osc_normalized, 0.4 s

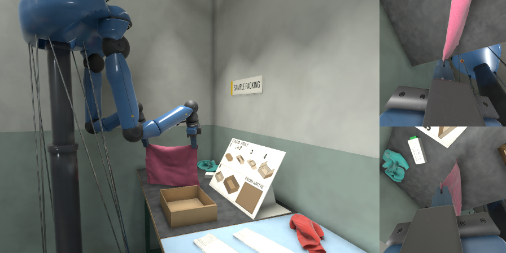R 497 -190 235, 24 21 -95, -69 -65 -32, 3. L 302 17 233, 30 14 -94, -70 -65 -31, 3. Base. Camera -213 -1199 462, 56 83 -10, 83 -56 -1

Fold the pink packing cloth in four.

[0.159, 0.149, -0.145, -0.092, 0.101, 0.001, 0.93, 0.164, 0.152, -0.141, -0.031, 0.162, 0.028, 0.93, 0.000, 0.000, 0.000]
